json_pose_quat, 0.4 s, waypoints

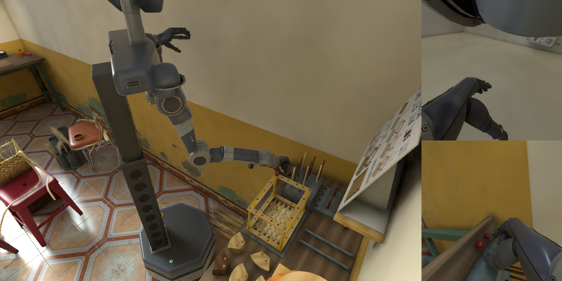R 604 -264 45, 44 -37 -82, 64 77 -1, 16, tips 14 25 124, 15 68 125, 6 44 74, -10 40 66, -22 39 59. L 280 318 601, 89 -2 -45, -35 58 -73, 96, tips 15 12 123, 21 -106 124, 4 -106 125, -13 -107 122, -28 -104 102. Base. Camera -33 -979 980, 25 75 -62, 94 -35 -5
{"right": {"position": [0.604, -0.264, 0.045], "rotation": [0.280, 0.324, 0.897, -0.104], "gripper": 0.016, "thumb": [0.014, 0.025, 0.124], "index": [0.015, 0.068, 0.125], "middle": [0.006, 0.044, 0.074], "ring": [-0.010, 0.040, 0.066], "little": [-0.022, 0.039, 0.059]}, "left": {"position": [0.280, 0.318, 0.601], "rotation": [0.464, -0.383, 0.760, -0.248], "gripper": 0.096, "thumb": [0.015, 0.012, 0.123], "index": [0.021, -0.106, 0.124], "middle": [0.004, -0.106, 0.125], "ring": [-0.013, -0.107, 0.122], "little": [-0.028, -0.104, 0.102]}, "base": [0.000, 0.000, 0.000]}

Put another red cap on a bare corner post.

{"right": {"position": [0.607, -0.266, 0.017], "rotation": [0.283, 0.320, 0.898, -0.100], "gripper": 0.015, "thumb": [0.015, 0.025, 0.124], "middle": [0.006, 0.044, 0.075], "ring": [-0.010, 0.040, 0.065]}}
